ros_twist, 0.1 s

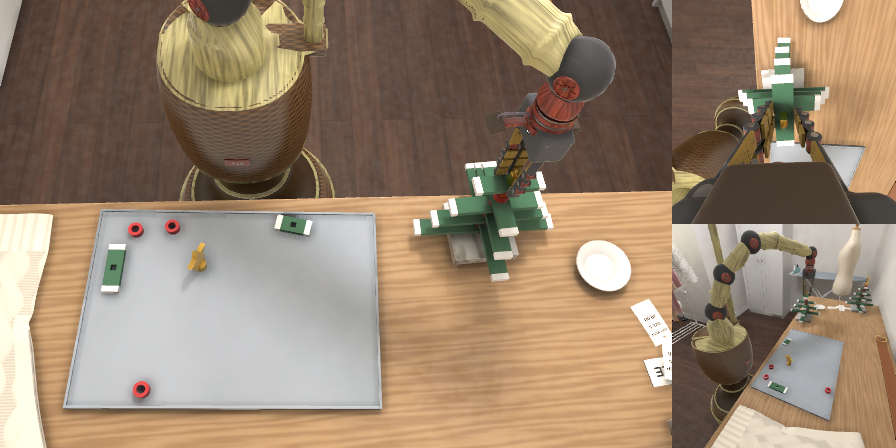R 468 527 228, 0 0 -100, 100 8 0, 31. Base. Camera 954 174 1080, -43 5 -90, 3 100 4

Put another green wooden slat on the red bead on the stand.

twist: {linear: {x: 0.003, y: -0.007, z: -0.078}, angular: {x: 0.00, y: 0.00, z: 0.00}}
gripper: {position: 0.000}
cmd_vel: {linear: {x: 0.000, y: 0.000}, angular: {z: 0.00}}
